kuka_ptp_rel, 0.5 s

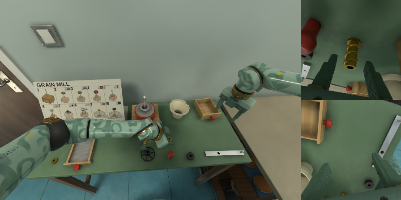R joints 90 66 -100 100 -121 91 68, 441 -379 982, -1 1 -100, -87 -49 1, 70. L joints 63 10 -101 86 -140 43 2, 396 -122 849, 15 -57 -81, 97 25 -1, 46. Torso joints 401. Base. Camera 125 -6 1438, 68 -5 -73, -7 -100 0

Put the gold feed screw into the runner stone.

L: PTP_REL {A1 -0.09, A2 -0.09, A3 -0.01, A4 -0.16, A5 0.01, A6 -0.05, A7 -0.05}
L: GRIP(5.8)
